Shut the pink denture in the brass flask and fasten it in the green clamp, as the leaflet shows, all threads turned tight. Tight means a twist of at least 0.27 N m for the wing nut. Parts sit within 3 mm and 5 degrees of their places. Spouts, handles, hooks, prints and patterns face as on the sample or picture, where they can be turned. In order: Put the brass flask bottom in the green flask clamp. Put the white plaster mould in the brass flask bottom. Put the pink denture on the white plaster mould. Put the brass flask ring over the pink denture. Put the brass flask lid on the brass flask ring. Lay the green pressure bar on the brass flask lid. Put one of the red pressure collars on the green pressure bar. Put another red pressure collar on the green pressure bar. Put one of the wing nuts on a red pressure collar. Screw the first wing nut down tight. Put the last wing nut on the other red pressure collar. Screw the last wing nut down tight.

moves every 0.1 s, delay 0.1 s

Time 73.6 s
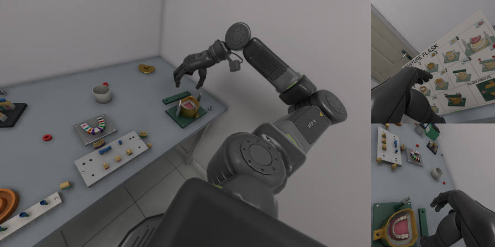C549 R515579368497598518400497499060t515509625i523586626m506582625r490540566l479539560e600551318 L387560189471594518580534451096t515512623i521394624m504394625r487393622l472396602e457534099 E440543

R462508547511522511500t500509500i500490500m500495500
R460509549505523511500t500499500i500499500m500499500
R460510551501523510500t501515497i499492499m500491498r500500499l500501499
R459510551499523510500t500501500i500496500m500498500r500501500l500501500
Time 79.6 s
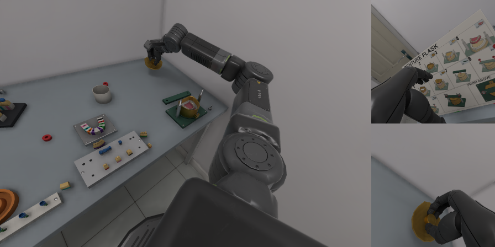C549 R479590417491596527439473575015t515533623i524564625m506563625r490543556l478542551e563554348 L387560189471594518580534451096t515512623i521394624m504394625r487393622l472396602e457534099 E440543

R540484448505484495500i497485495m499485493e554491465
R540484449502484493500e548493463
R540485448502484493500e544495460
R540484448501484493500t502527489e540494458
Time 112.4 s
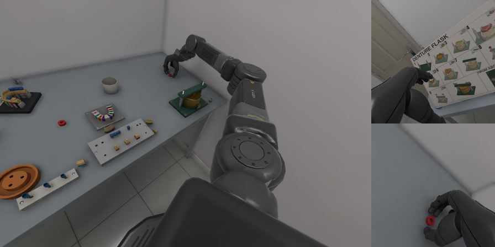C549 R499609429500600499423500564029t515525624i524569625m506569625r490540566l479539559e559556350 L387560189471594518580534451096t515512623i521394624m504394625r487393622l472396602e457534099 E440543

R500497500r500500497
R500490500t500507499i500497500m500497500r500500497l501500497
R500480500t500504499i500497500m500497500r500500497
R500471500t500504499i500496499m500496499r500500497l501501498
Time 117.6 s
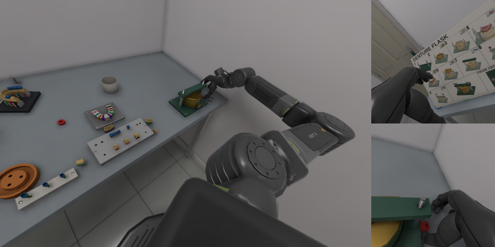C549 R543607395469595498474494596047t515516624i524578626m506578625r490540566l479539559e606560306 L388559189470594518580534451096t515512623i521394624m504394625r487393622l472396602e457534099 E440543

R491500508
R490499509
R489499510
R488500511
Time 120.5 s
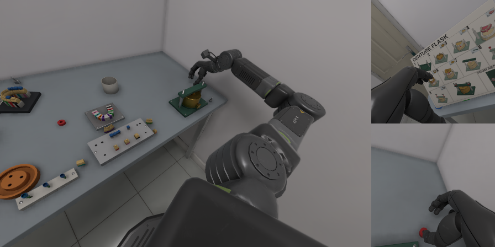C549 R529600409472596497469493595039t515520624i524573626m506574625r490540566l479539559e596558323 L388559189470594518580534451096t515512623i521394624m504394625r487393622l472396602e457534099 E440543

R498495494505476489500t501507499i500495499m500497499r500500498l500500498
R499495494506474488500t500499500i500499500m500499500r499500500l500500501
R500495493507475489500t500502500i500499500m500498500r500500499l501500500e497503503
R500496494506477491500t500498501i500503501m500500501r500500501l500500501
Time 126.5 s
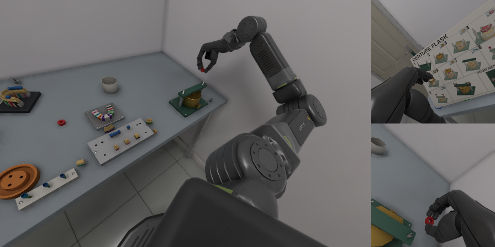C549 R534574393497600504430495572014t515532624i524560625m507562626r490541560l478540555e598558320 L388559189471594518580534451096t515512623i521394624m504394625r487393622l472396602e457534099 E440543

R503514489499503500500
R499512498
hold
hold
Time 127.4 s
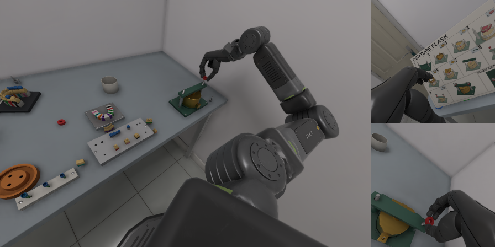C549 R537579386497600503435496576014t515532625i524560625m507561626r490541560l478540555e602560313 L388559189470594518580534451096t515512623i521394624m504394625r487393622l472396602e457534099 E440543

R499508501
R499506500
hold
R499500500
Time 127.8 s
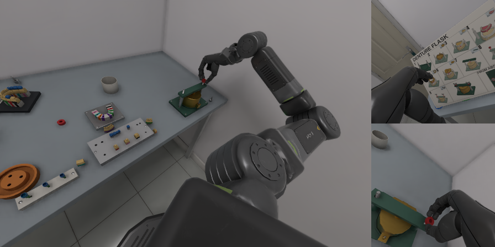C549 R536582386497600503435496576014t515532625i524560625m507561626r490541560l478540555e603560312 L388559189470594518580534451096t515512623i521394624m504394625r487393622l472396602e457534099 E440543

hold
hold
R499503500501500499500
R499507500
R499509500
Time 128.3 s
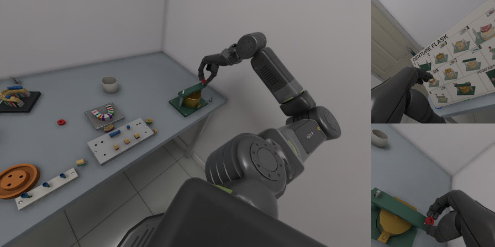C549 R536583386498600504435496576014t515532625i524560625m507561626r490541560l478540555e603560312 L388559189470594518580534451096t515512623i521394624m504394625r487393622l472396602e457534099 E440543

R499507500
hold
hold
hold
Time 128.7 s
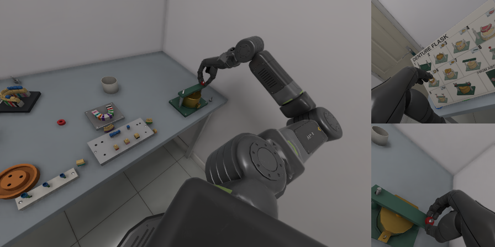C549 R536585386498600504435496576014t515532625i524560625m507561626r490541560l478540555e603560311 L388559189470594518580534451096t515512623i521394624m504394625r487393622l472396602e457534099 E440543

Rt500502500i500499500m500498500
Rt501500500i500499500m500499500
Rt500499500i500501500m500501500
Rt500499500i500502500m500502500
Rt500498500i500503500m500503500
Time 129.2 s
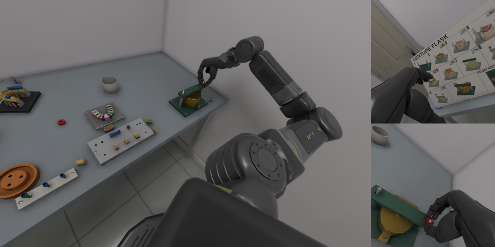C549 R536585386498600504435496576016t515530625i524560625m507562626r490541560l478540555e603560311 L388559189470594518580534451096t515512623i521394624m504394625r487393622l472396602e457534099 E440543

Rt500497500i500503500m500503500
Rt500496500i500506500m500505500r500500502l500500502
Rr500499503l500499503
Rr500499504l501499503
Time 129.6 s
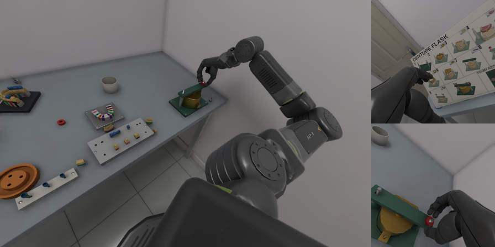C549 R536585386498600504435496576025t515527625i524566625m507567626r490541561l478540556e603560311 L388559189470594518580534451096t515512623i521394624m504394625r487393622l472396602e457534099 E440543

Rm500500499r500500502l501499502
Rr500500502l500500502
hold
R499495500l500500501
R499486500r500500501e497502505
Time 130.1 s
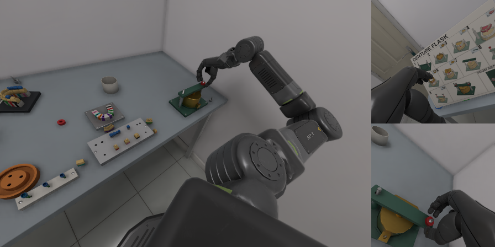C549 R536585386498600504435496576027t515526625i524568625m507567625r490540565l478539559e603560311 L388559189470594518580534451096t515512623i521394624m504394625r487393622l472396602e457534099 E440543

R492481496502498500500t500497499i500504500m500504500
R478481489504494499500
R462488481505490499500t500497500
R450497475507486499500
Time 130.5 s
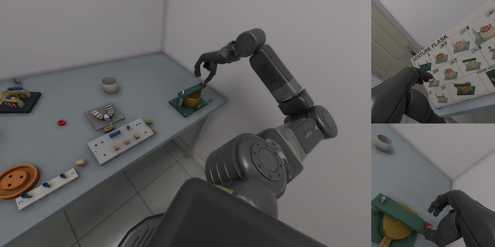C549 R531579384498600508431493572033t515523624i524571625m507571625r490540566l479539560e602561314 L388559189470594518580534451096t515512623i521394624m504394625r487393622l472396602e457534099 E440543

R443505471507484500500e492499513
R441508469506483500500e488499518
R442507470504484500500e484497523
R443506471502484500500e480494527
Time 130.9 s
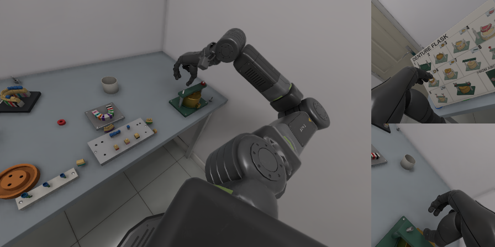C549 R509580373497599516417488555034t515522625i524572625m507571625r490540566l479539560e599559319 L388559189471594518580534451096t515512623i521394624m504394625r487393622l472396602e457534099 E440543

R443507471501483501500e475492529
R442507471500483501500e471490531
R442508471500483501500e464491533
R442507472500483501500
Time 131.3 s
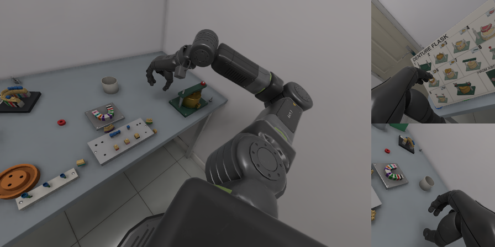C549 R486584361493598516407487534034t515522625i524572625m507571625r490540566l479539560e589556331 L388559189470594518580534451096t515512623i521394624m504394625r487393622l472396602e457534099 E440543

R443506472500484500500
R442507471499484500500
R443507471499484501500
R443507471500483501500
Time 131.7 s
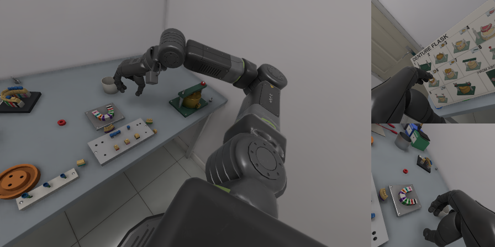C549 R463587350489599513402488512034t515522625i524572625m507571625r490540566l479539560e572552344 L388560189471594518580534451096t515512623i521394624m504394625r487393622l472396602e457534099 E440543

R443506471500483500500
R443506472498483498500
R443506472497484496500e433493511
R442506472496484495500e431493506
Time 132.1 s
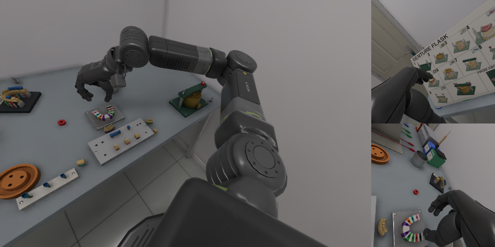C549 R440590339489599509401490489034t515522625i524572625m507571625r490540566l479539560e548550353 L388560189471594518580534451096t515512623i521394624m504394625r487393622l472396602e458534099 E440543

R444506473495484495500e431495500
R449509475495485494500
R462511481496489496500
R479515489498494498500
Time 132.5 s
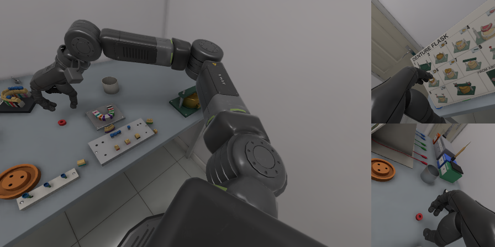C549 R418593328496600500405496469034t515522625i524572625m507571625r490540566l479539560e521549354 L388560189471594518580534451096t515512623i521394624m504394625r487393622l472396602e458534099 E440543

R494514497
R500507500
R501502501500500500500
hold
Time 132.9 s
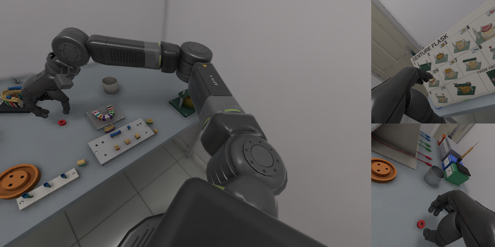C549 R415598326497600499406497466034t515522625i524572625m507571625r490540566l479539560e514551352 L388560189471594518580534451096t515512623i521394624m504394625r487393622l472396602e458534099 E440543

R501499500
hold
hold
R502498500
R503498500
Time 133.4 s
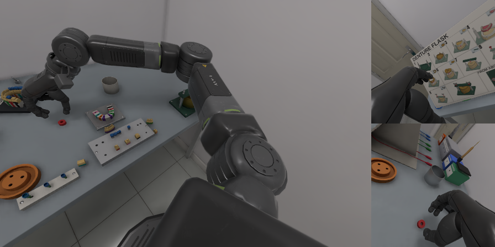C549 R415598326498600499406497465034t515522625i524572625m507571625r490540566l479539560e514551352 L388560189471594518580534451096t515512623i521394624m504394625r487393622l472396602e458534099 E440543

hold
hold
hold
R501505500t500504500i500496500m500496500
R500512500t501506499i500498500m500499500r500500499l500500499
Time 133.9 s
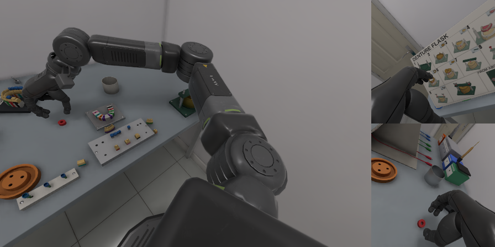C549 R415598326497600499406497465034t515522625i524571625m507571625r490540566l479539560e514551353 L388560189471594518580534451096t515512623i521394624m504394625r487393622l472396602e458534099 E440543

R500520500500501501500t500503500i500498500m500499500r499500500l501500500
R500523499t500503500i500499500m500499500
R501520499t500504499i500497499m500498499r500500498l500500498
R501513500t500499500i500499500m500498500r500500501l500500501
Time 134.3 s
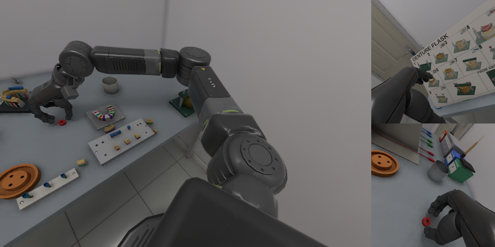C549 R415606326497600499406497466026t515527624i524568625m507569625r490540566l479539559e514554352 L388560189471594518580534451096t515512623i521394624m504394625r487393622l472396602e458534099 E440543

R501506500r500500501l500500501
Rm500500501
hold
Rt500497501
hold
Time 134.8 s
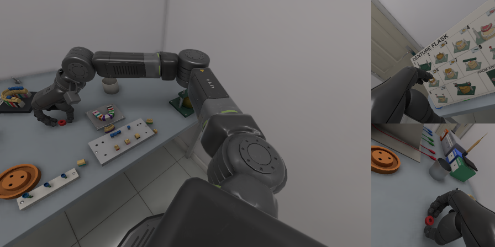C549 R414608326496600499406496466025t515528624i524568625m507568625r490540566l479539560e514556353 L388560189471594518580534451096t515512623i521394624m504394625r487393622l472396602e458534099 E440543

Rt500496501
R502500500
Rt500504500i500495500m500495500
hold
R501500501t500505500i500494500m500494500
Rt500505500i500494500m500495500
Rt500501500i500499500m500499500
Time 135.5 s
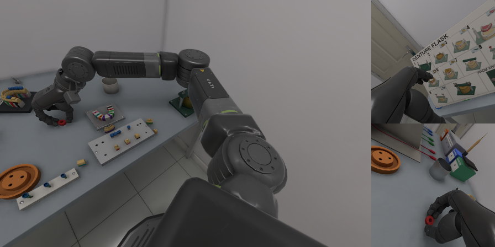C549 R415608326497600499406497466017t515530624i524563626m507563626r490540566l479539560e514556353 L388560189471594518580534451096t515512623i521394624m504394625r487393622l472396602e458534099 E440543

Rt500505499i499498499m500498499r500500498l500500498
R501499500t500505498r500500497l501500497
R501497500t500507498i500497499m500497499r500500497
R501492500r500500497l501500497
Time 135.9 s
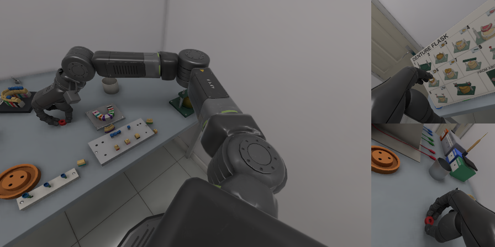C549 R415608326497600499406497466014t515532624i523561625m507561625r490540564l479539558e514556352 L388560189471594518580534451096t515512623i521394624m504394625r487393622l472396602e458534099 E440543

R501486500t501505499e502491501
R501480500i499497499m499497499r500501498l500501498
R501474500
R501474500
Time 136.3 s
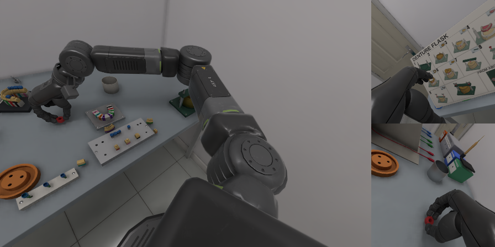C549 R415604326497600499406497466014t515532624i524561625m507561625r490540561l479539555e515553352 L388559189471594518580534451096t515512623i521394624m504394625r487393622l472396602e458534099 E440543

R502479500
R502487500r500501499
hold
hold
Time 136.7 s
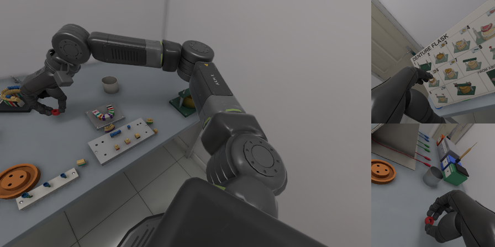C549 R415596326497600499406496466014t515532624i524561625m506561625r490541561l479540555e515550353 L388559189471594518580534451096t515512623i521394624m504394625r487393622l472396602e458534099 E440543

hold
hold
hold
R500499500
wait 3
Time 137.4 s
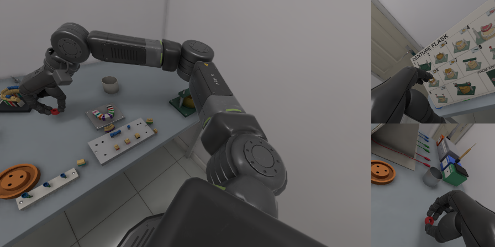C549 R415595326497600499406497466014t515532624i524561625m506561625r490541560l479540555e515550352 L388559189471594518580534451096t515512623i521394624m504394625r487393622l472396602e458534099 E440543

R510498502502500504500
R521495506505500508500
R537492512508500512500
R548489516510500514500
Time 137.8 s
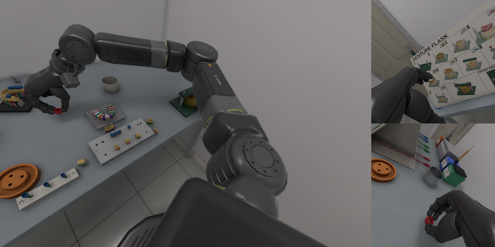C549 R418595328492600502406493466014t515532624i524561625m506561625r490541560l479540555e521550353 L388559189471594518580534451096t515512623i521394624m504394625r487393622l472396602e458534099 E440543

R557488519511500514500
R561487520511500511500
R562487522509501505500
R560487523506501500500t499505499l500500499
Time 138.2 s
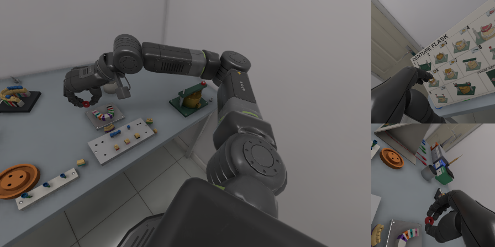C549 R439590335474595517408481464014t515532624i524561625m506561625r490541560l479540555e549552353 L388559189471594518580534451096t515512623i521394624m504394625r487393622l472396602e458534099 E440543

R560486524504501497500
R561486523504500495500
R561486523504500494500
R560486523503500494500e543506472
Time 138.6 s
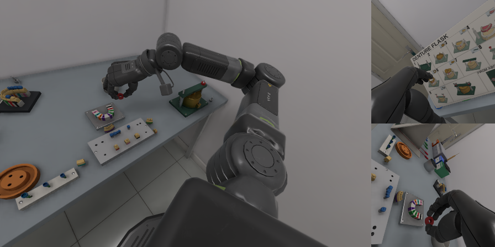C549 R463585344475594525408485464014t514532624i524561625m506561625r490542560l478540554e573552343 L388559189471594518580534451096t515512623i521394624m504394625r487393622l472396602e458534099 E440543

R559486523502501494500e537511472
R559486524500501493500
R560486526494500491500t501506499
R559485527487499490500
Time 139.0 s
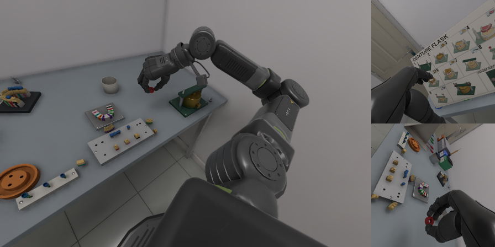C549 R487580354483594529407494465013t514532624i524561625m506561625r490542560l478540554e588556332 L388559189471594518580534451096t515512623i521394624m504394625r487393622l472396602e457534099 E440543

R555487526481498491500
R549491523480498492500
R533501516485499495500
R516510509491499497500
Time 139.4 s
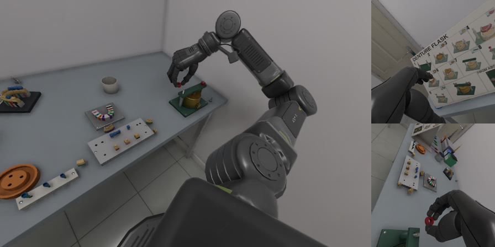C549 R510576362493599508407496465013t514532625i524561625m506561625r490542560l478540554e592556328 L388559189471594518580534451096t515512623i521394624m504394625r487393622l472396602e457534099 E440543

R505510503
hold
R499500500
hold
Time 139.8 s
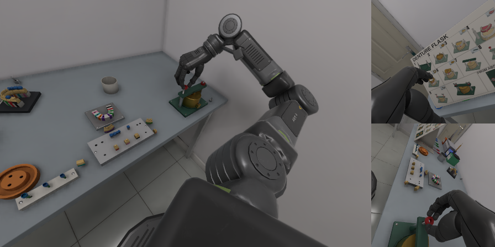C549 R514579364496600500407496464013t514532625i524561625m506561625r490542560l478540554e592556328 L388559189471594518580534451096t515512623i521394624m504394625r487393622l472396602e457534099 E440543

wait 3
R498499500
hold
R498499500t502506498
hold
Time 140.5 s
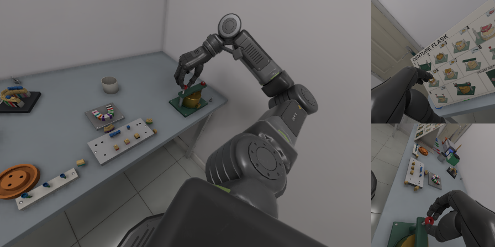C549 R514579364496600500407496464013t514532625i524561625m506561625r490542560l478540554e591556328 L388559189471594518580534451096t515512623i521394624m504394625r487393622l472396602e457534099 E440543

hold
hold
R499503500
R499507500501500499500
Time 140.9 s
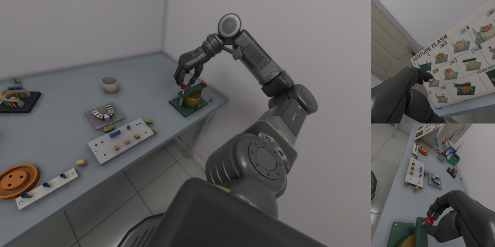C549 R514579364496600500407496464013t515532624i524561625m506561625r490542560l478540554e591556329 L388559189471594518580534451096t515512623i521394624m504394625r487393622l472396602e457534099 E440543

R499509500
R499507500
hold
hold
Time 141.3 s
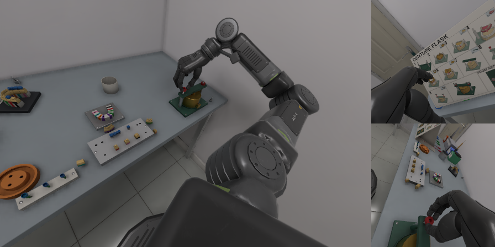C549 R514582365496600501407497464013t515532624i524561625m506561625r490542560l478540554e592555328 L388559189471594518580534451096t515512623i521394624m504394625r487393622l472396602e457534099 E440543

hold
R500504499e502504498
R500508499501500500500e503505497
R500508500
R500506500
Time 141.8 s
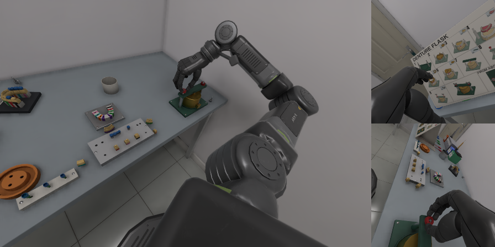C549 R514584365496600501407497464013t515532624i524561625m506561625r490542560l478540554e592557328 L387560189470594518580534451096t515512623i521394624m504394625r487393622l472396602e457534099 E440543

hold
R499501500
Rt500505499
hold
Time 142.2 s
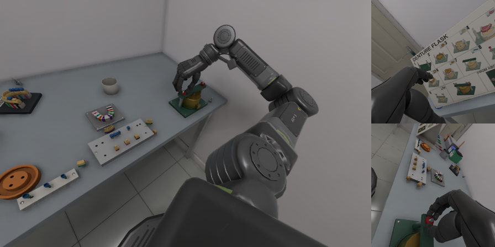C549 R513586365496600502407497464013t515533624i524561625m506561625r490542560l478540554e592557328 L387560189471594518580534451096t515512623i521394624m504394625r487393622l472396602e457534099 E440543

hold
hold
hold
Rt500503499i500499500m500499499
